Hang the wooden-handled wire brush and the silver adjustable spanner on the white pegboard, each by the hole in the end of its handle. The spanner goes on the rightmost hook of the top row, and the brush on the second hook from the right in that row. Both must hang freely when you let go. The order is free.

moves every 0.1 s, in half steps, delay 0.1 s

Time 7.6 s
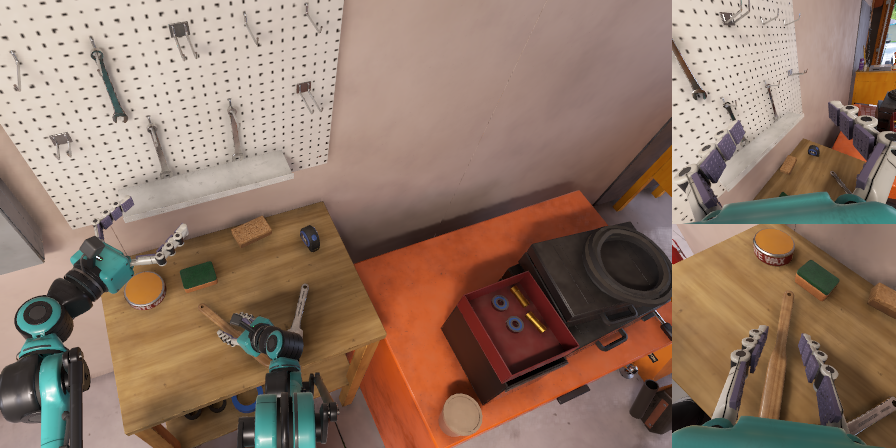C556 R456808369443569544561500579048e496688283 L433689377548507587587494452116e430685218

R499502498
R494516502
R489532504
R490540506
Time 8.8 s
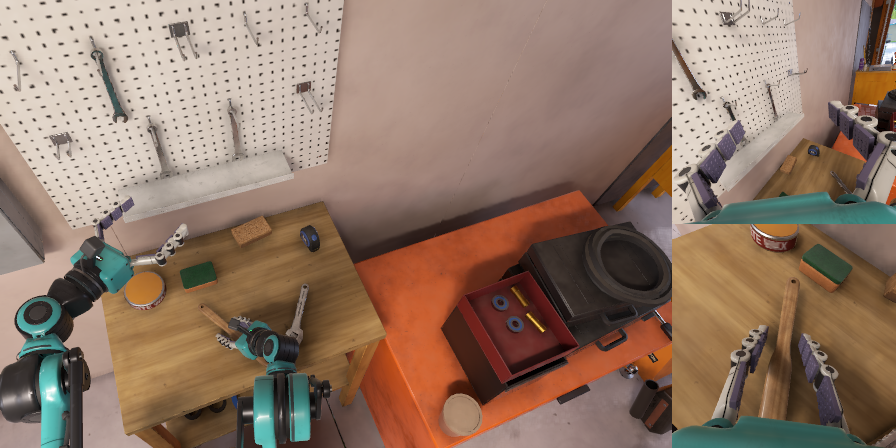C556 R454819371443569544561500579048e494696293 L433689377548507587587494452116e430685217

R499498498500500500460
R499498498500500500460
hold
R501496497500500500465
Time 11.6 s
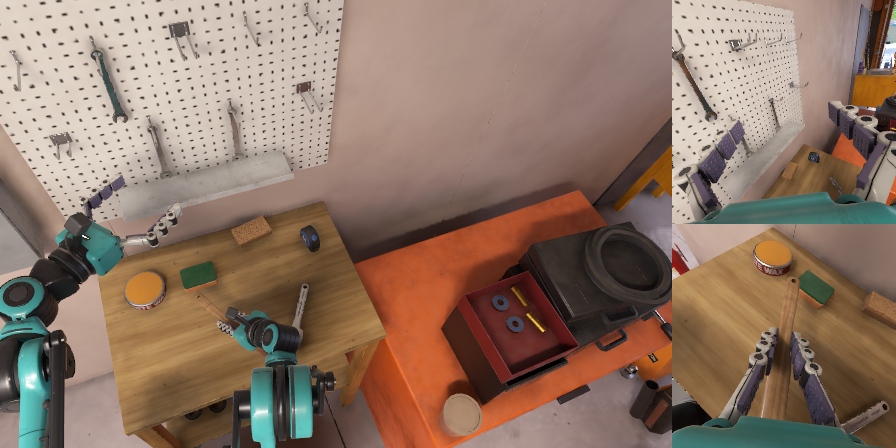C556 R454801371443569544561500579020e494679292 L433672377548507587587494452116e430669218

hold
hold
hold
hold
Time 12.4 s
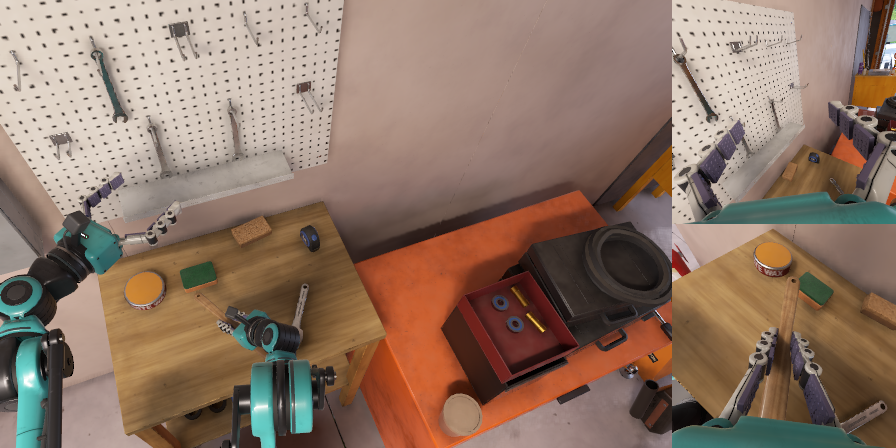C556 R454801371443570544561500579020e494678292 L433672377548507587587494452116e430668217

E519448
hold
hold
hold
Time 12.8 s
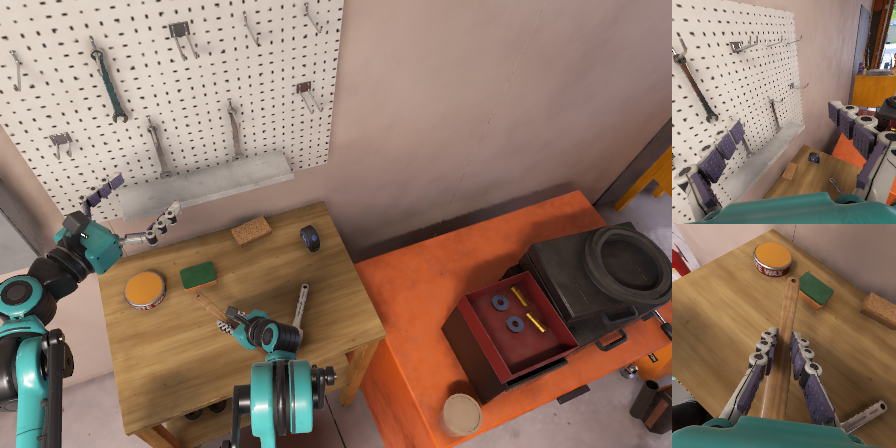C556 R454801371443570544561500579020e494678292 L433672377548507587587494452116e430668217

hold
hold
hold
hold
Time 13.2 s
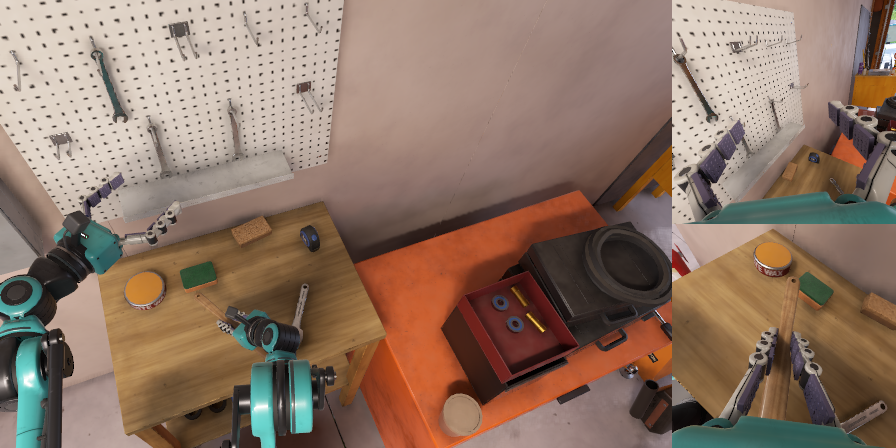C556 R454801371443570544561500579020e494678292 L433672377548507587587494452116e430668217

R504470499
R507442502
R514408504503506503500
R519390509508512506500
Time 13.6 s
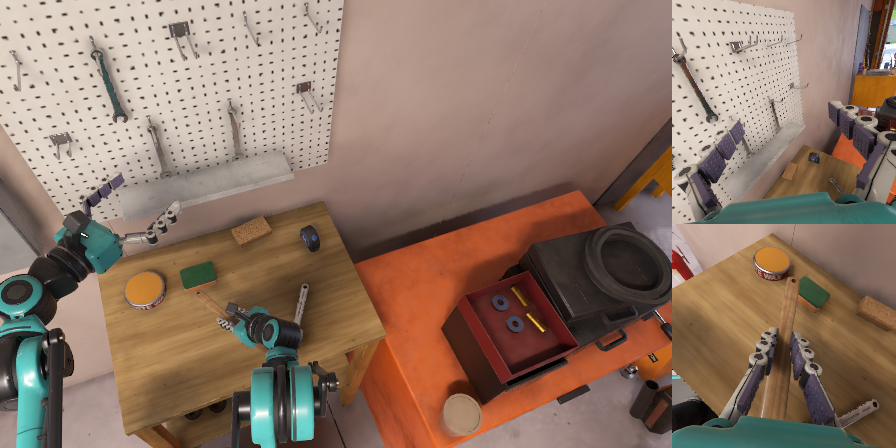C556 R455793371443570544562500579020e495673286 L433672377548507587587494452116e430668217

R525376513511514507500
R526372517511514507500
R529370518511514507500
R529372518511514507500
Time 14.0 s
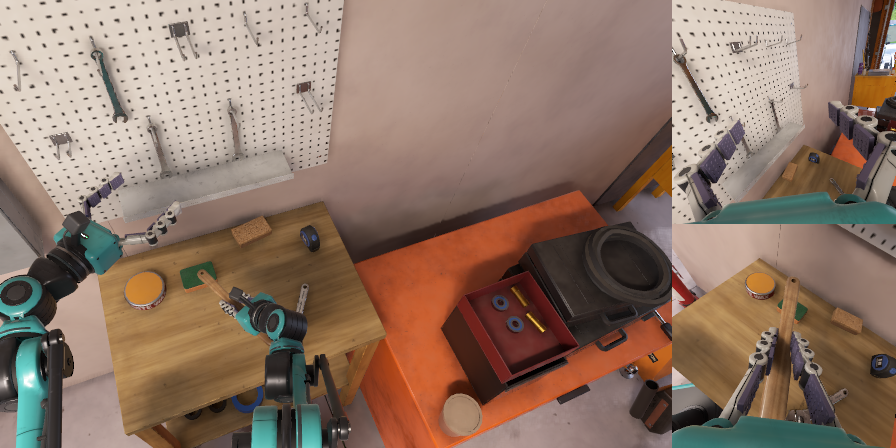C556 R459771374445565552568499573020e498662269 L433672377549507587587494452116e430668218

R531372518511512507500
R529372520511512507500
R532370522511512507500
R530370524509512508500
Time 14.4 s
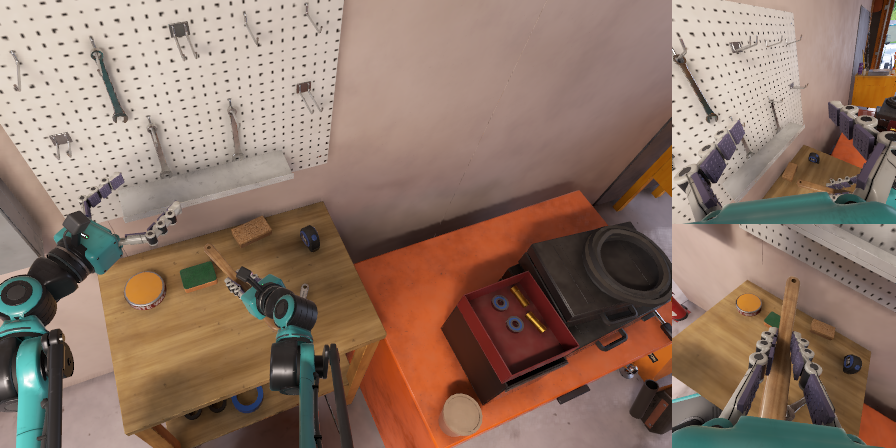C556 R465749378447560559573498568020e499656253 L433672377549507587587494452116e430668218

R530372524509510508500
R531372526508510506500
R531372526510510505500
R529372527508510506500
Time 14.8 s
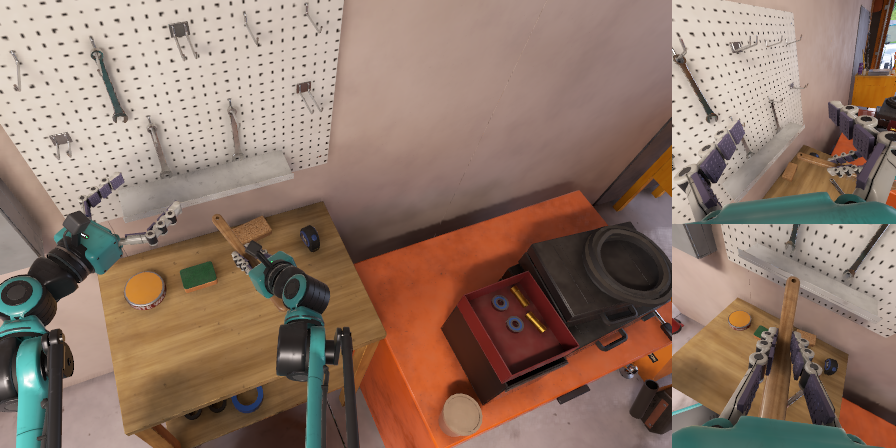C556 R470727382449556565577497564020e500654243 L433672377549507587587494452116e430668218

R529372527508512506500
R530372529508512506500
R530372531510512505500
R531372532511510507500
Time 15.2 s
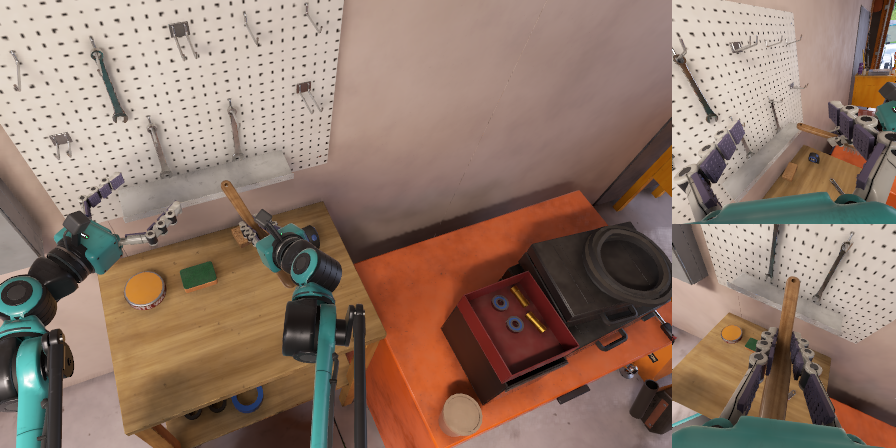C556 R476705388452552570581497558020e500653238 L433672377548507587587494452116e430668218

R529372533511510507500
R530374537509510508500
R528374537508512506500
R527374542510512505500
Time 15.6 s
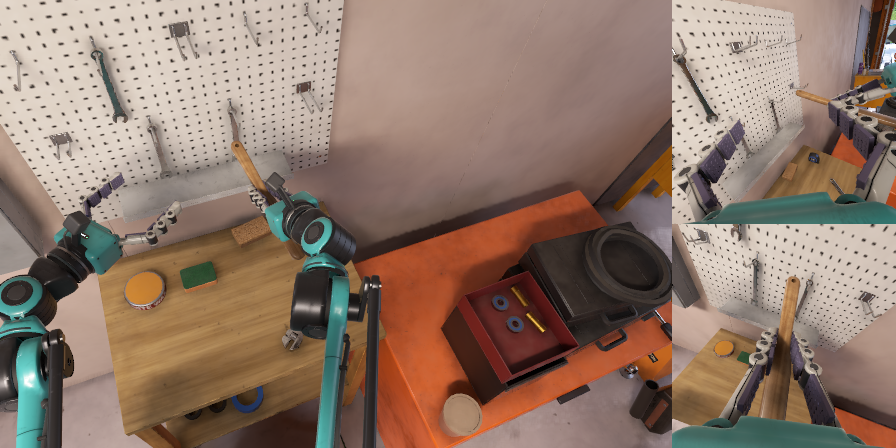C556 R481683394454547575585498553020e500653239 L433672377548507587587494452116e430668218

R524374545511514507500
R523376547511514507500
R521380554511516509500
R519384561513516509500
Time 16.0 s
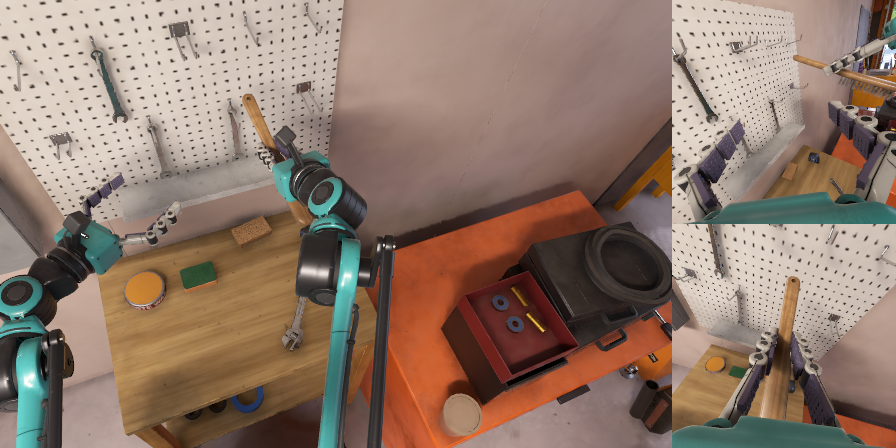C556 R485662402459542581589499546020e501654246 L433672377548507587587494452116e430668217

R511398570513516509500
R504414574512514507500
R495444566510510505500
R489470553
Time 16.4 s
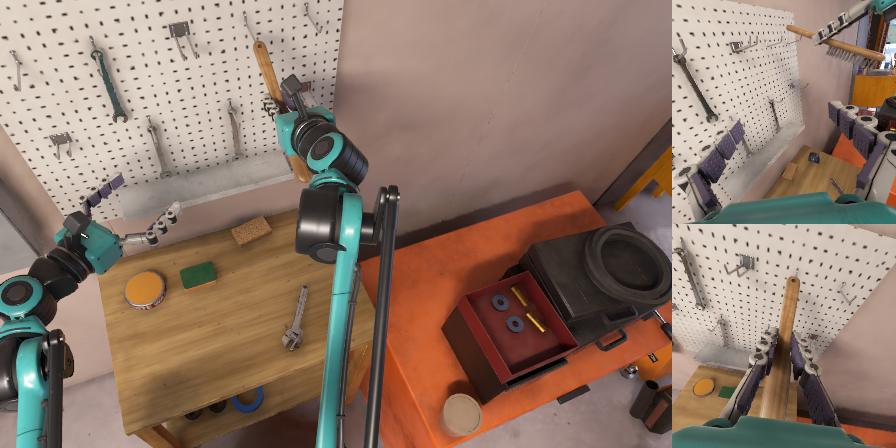C556 R487647415464536586592500538020e501658260 L433672377548507587588494452116e430668217

R491488532
R495494512502502501500
hold
hold
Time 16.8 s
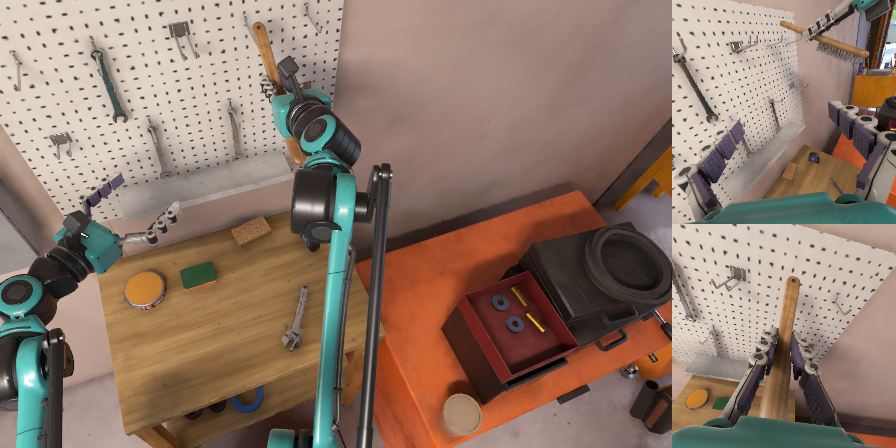C556 R485646419465534587593500537020e501660265 L433672377548507587587494452116e430668217

hold
R499504502498500499500
R498512507495498497500
R498514507
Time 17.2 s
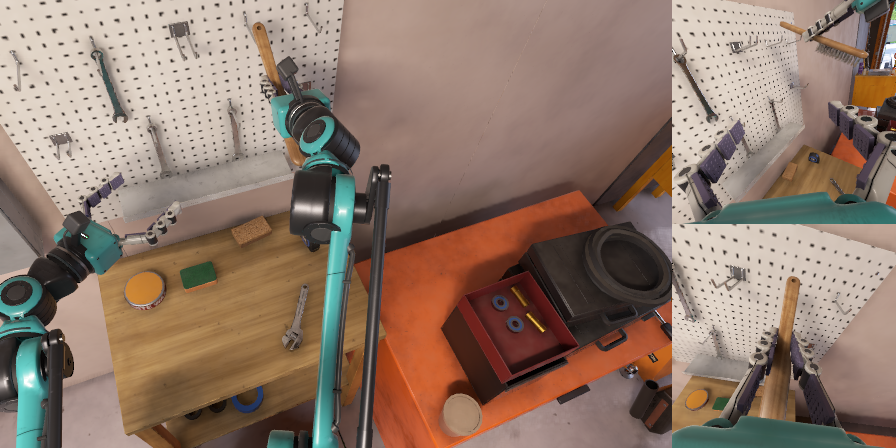C556 R485647420465535587593500537020e501660266 L433672377548507587587494452116e430668217

R497514505
R499512502498500501500
R498510501
R498510501
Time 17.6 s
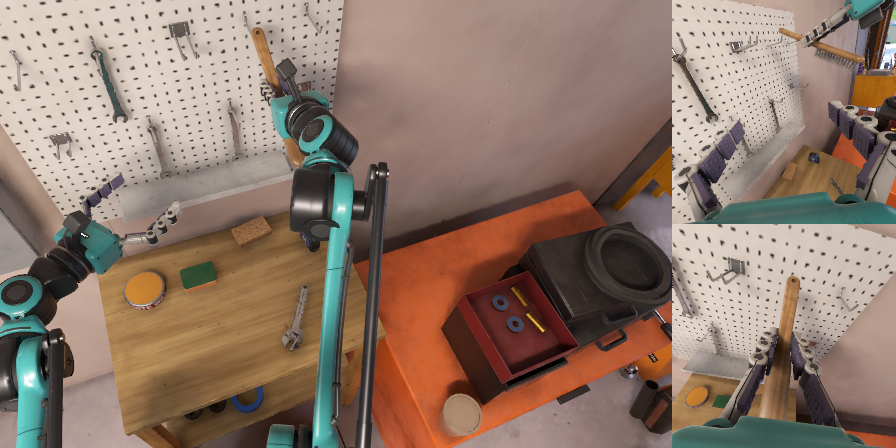C556 R485650421465536586593500538020e501661267 L433672377548507587587494452116e430668217

R499510502
R499510502
R499510502
R499510502
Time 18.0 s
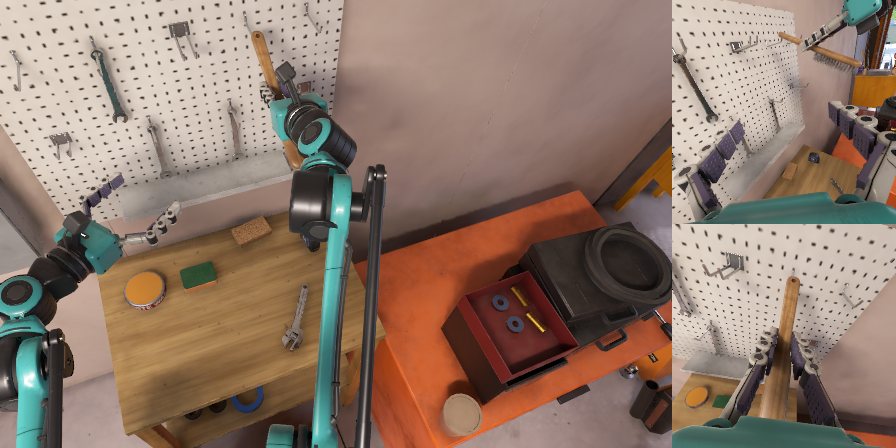C556 R484652422465536586593500538020e501661267 L433672377548507587587494452116e430668217

R499510502
R498508501
R498506501
R499502498
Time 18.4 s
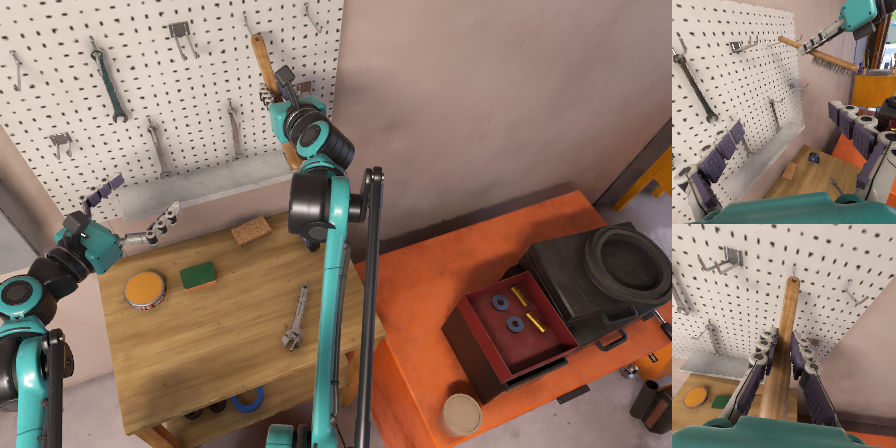C556 R484655423465536586593500538020e501661267 L433672377548507587587494452116e430668217

hold
hold
hold
hold
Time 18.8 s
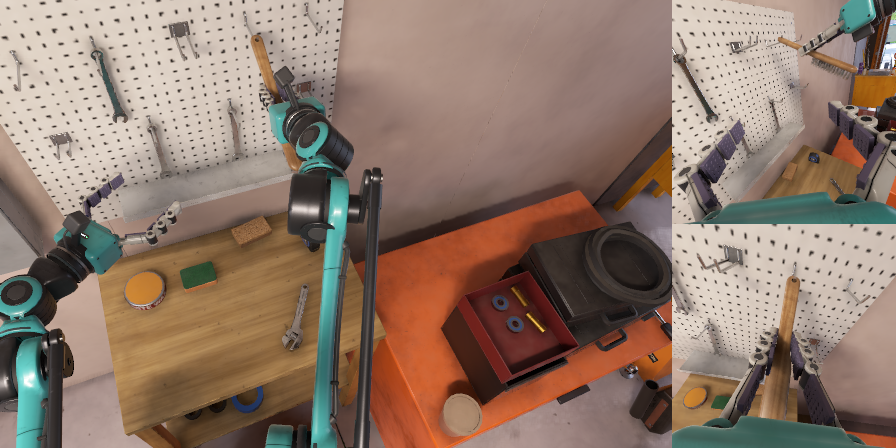C556 R484655423465536586593500538020e501661267 L433672377548507587587494452116e430668217

hold
R502496493
hold
hold
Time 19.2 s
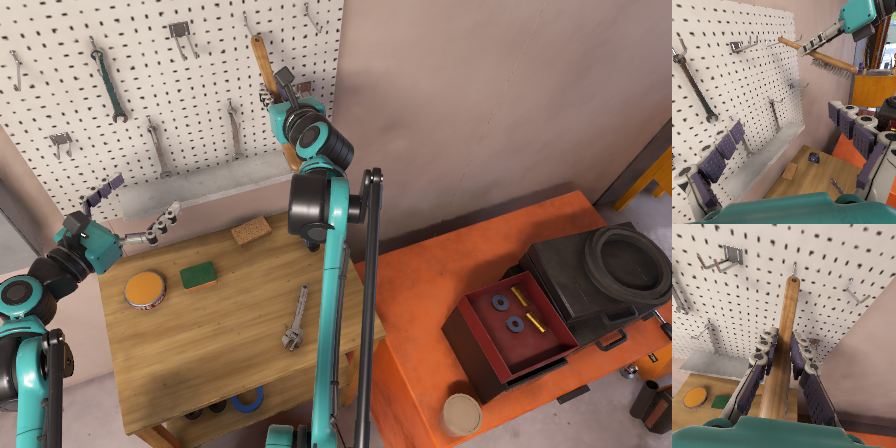C556 R484655423465536586593500538020e501661266 L433672377548507587587494452116e430668217

hold
hold
R499500498504502501500
R498504501507502502500
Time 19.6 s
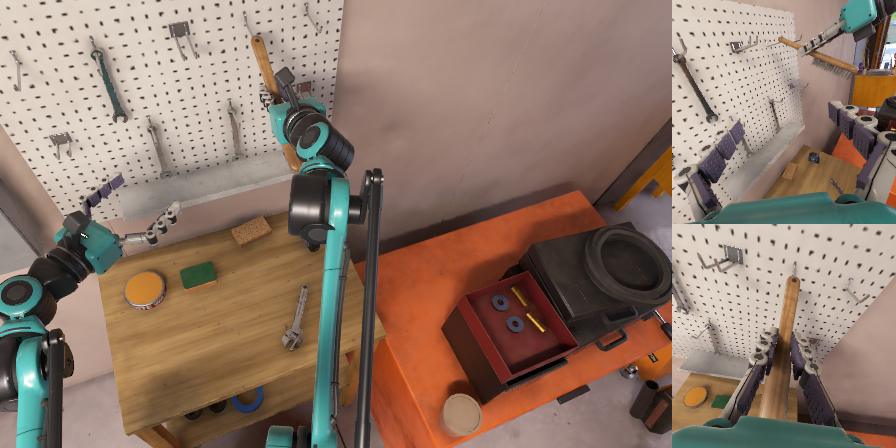C556 R484655423465536587593500537020e501660266 L433672377548507587587494452116e430668217

R496508501512502505500
R499512502514500506500
R497516505521500508500
R498520507526500511500
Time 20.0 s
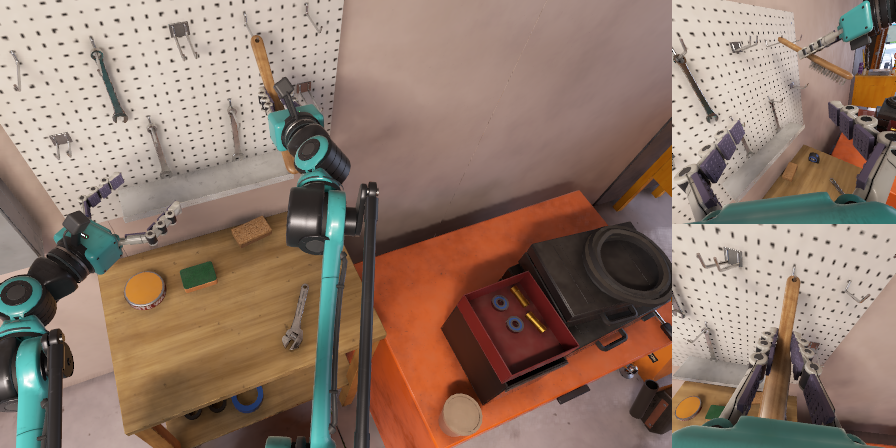C556 R483658424465526590593500537020e501659262 L433672377548507587587494452116e430668217

R495524510529500512500
R494524514531500512500
R494524514531500512500
R495522516531500513500
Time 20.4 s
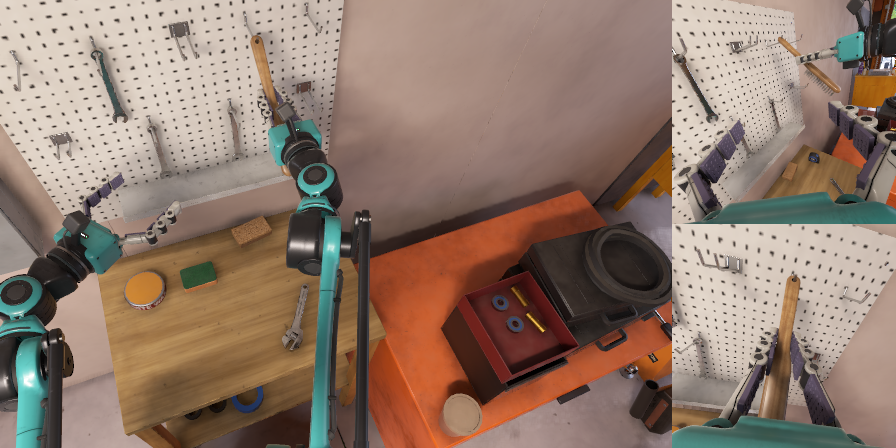C556 R482662428463506593593500537020e501658261 L433672377548507587587494452116e430668217

R493522517531500513500
R493520519531500513500
R493520519533500513500
R491518519533500513500
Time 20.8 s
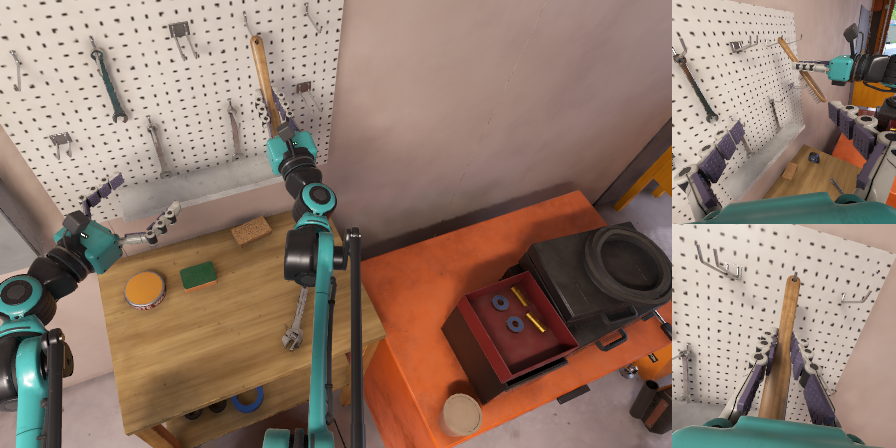C556 R480667432464485592593500537020e500661267 L433672377548507587587494452116e430668217

R492516521531500513500
R490516522531500513500
R491514524529500512500
R489514524531500512500
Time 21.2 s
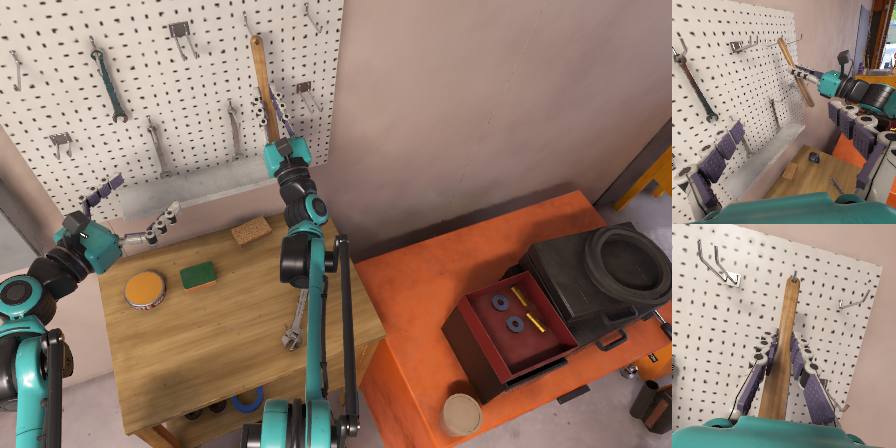C556 R478670437466463586593500537020e499667278 L433672377548507587587494452116e430668217

R489512524531500512500
R487510527531500513500
R487506527531498513500
R487502527529498512500
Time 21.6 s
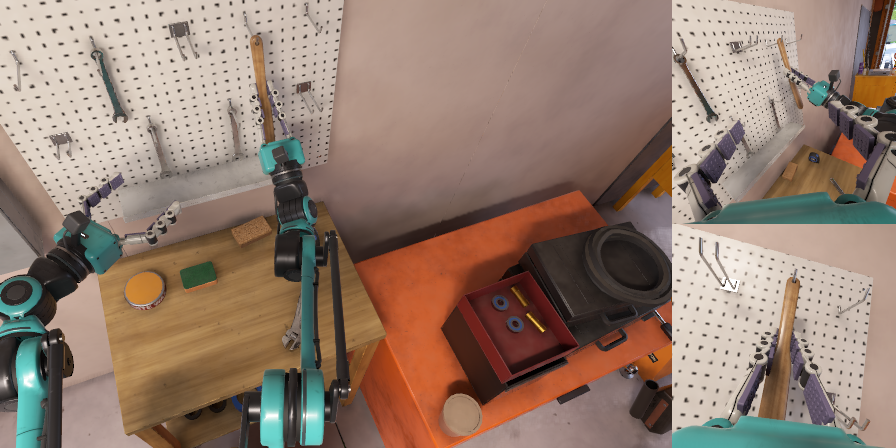C556 R476672442470444577593500537020e498677291 L433672377548507587588494452116e430668217

R487500527521500508500
R485498527
R489498518
hold
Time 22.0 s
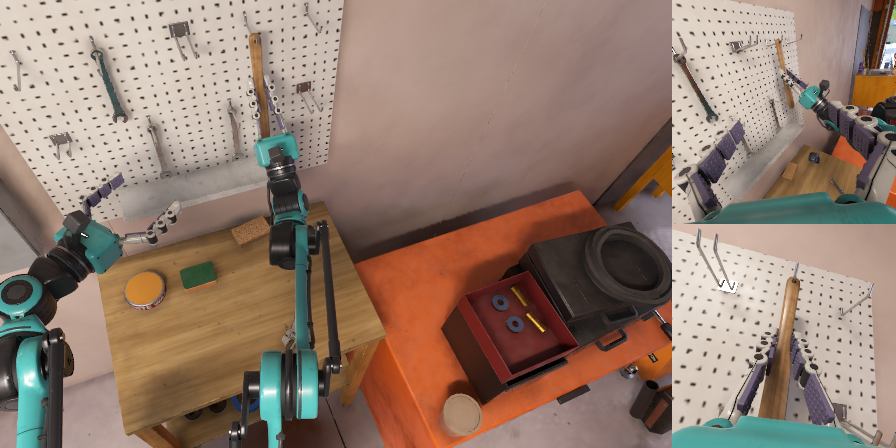C556 R474672448472436571593500537020e496686299 L433672377548507587587494452116e430668217

hold
hold
hold
R501496498502500501529
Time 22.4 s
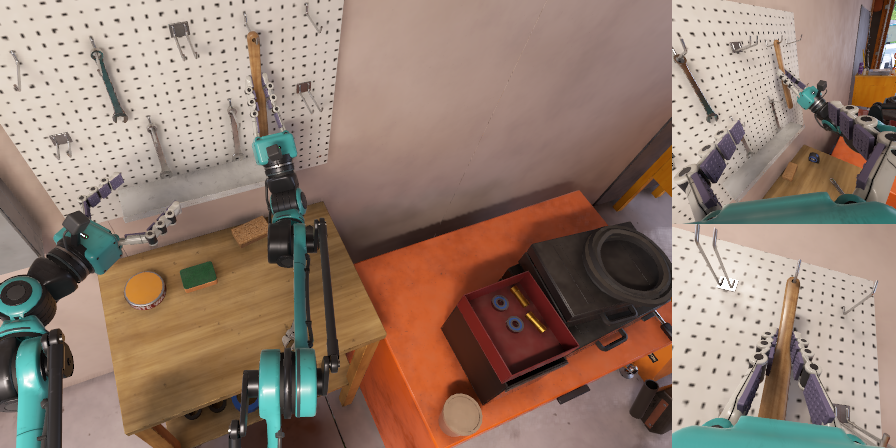C556 R474672448472436571593500537020e496686299 L433672377548507587587494452116e430668217

hold
hold
hold
hold
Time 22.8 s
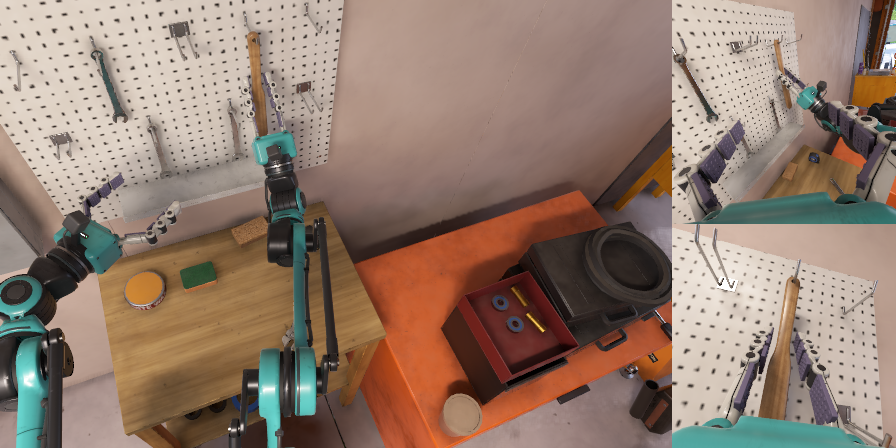C556 R474673448472435571593500537049e496687300 L433672377548507587587494452116e430668217

hold
R504496493
R511500476
R520504454
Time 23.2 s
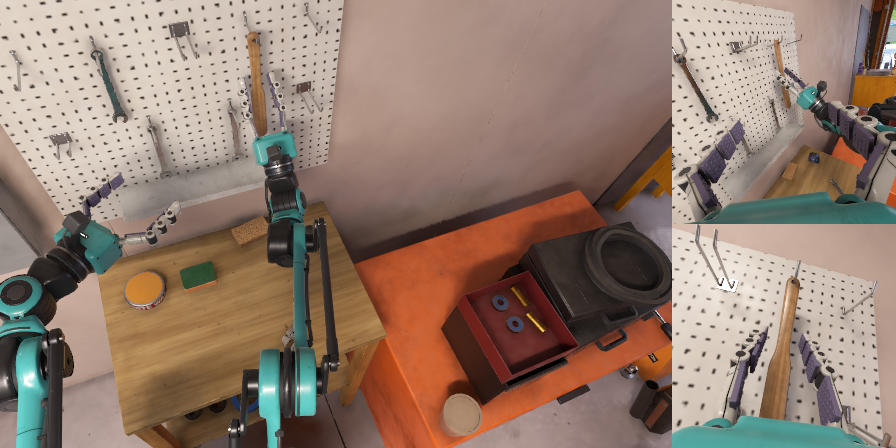C556 R474673447472435571593500537049e496686299 L433672377548507587587494452116e430668217

R529506431
R534508419
R531506424
R524506441
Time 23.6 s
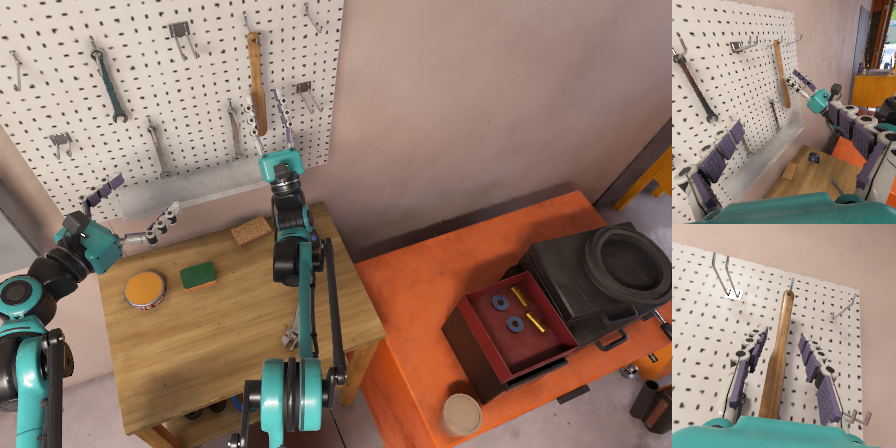C556 R479675435472435571593500537049e498677292 L433672376549507587587494452116e430668217

R514502464
hold
hold
hold
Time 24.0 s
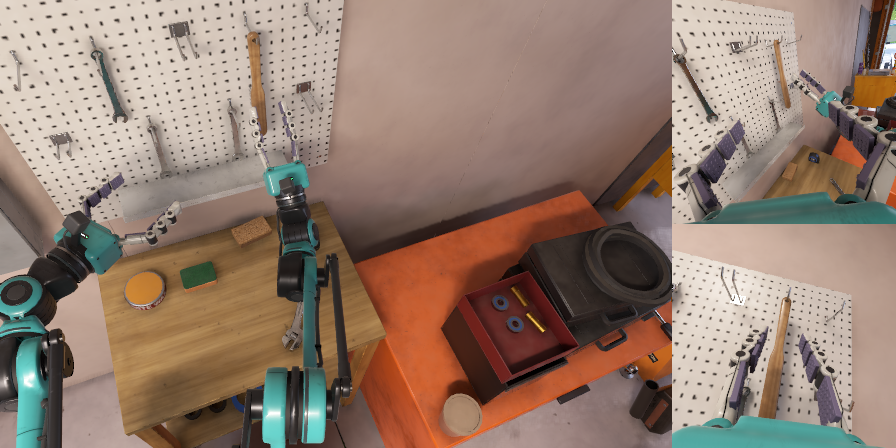C556 R481676431472435571593500537049e499675289 L433672377548507587587494452116e430668217

hold
R514496477496500499500 L512506511508496498495
R529496458489500499500 L523520528513492496484
R546498440478500496500 L541544546516488491500
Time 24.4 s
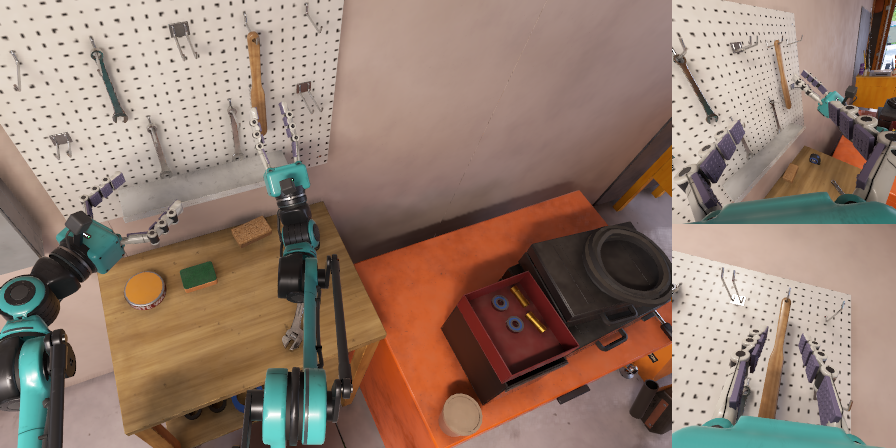C556 R483676428472437572593501537049e500673286 L435674379547503588588495453107e427667218

R559498432465500496500 L555564550515486489483
R572500426459500496500 L567582549510484491500
R582500421455500495500 L572592543503484491490
R592502418455500495500 L573600534496486493500
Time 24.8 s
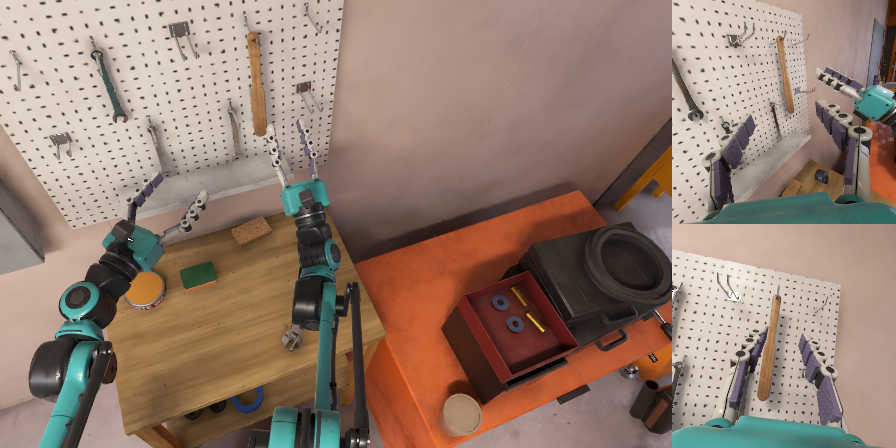C556 R494676416471456585593507536049e503661267 L445687389539494592592492461081e415661228

R600502415455500495500 L574604530492490494492
R604502416456500494500 L574608523487492498500
R603502419459500496500 L572606518485492498492
R589502429465500496500 L566592511483492499500
